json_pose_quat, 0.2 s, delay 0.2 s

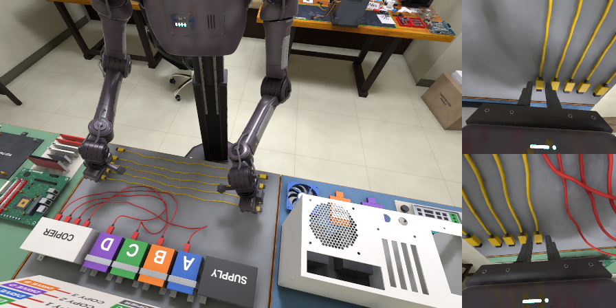R 359 -423 779, -8 -38 -92, 98 -20 0, 26. L 484 194 778, 6 29 -96, -98 21 0, 26. Base. Camera 782 101 1540, -58 0 -82, -1 100 1
{"right": {"position": [0.359, -0.423, 0.779], "rotation": [0.127, 0.759, 0.619, -0.153], "gripper": 0.026}, "left": {"position": [0.484, 0.194, 0.778], "rotation": [0.116, -0.620, 0.770, 0.094], "gripper": 0.026}, "base": [0.000, 0.000, 0.000]}

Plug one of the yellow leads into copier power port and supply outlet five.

{"right": {"position": [0.357, -0.423, 0.768], "rotation": [0.126, 0.759, 0.619, -0.153], "gripper": 0.000}, "left": {"position": [0.483, 0.195, 0.766], "rotation": [0.116, -0.620, 0.770, 0.095], "gripper": 0.000}}
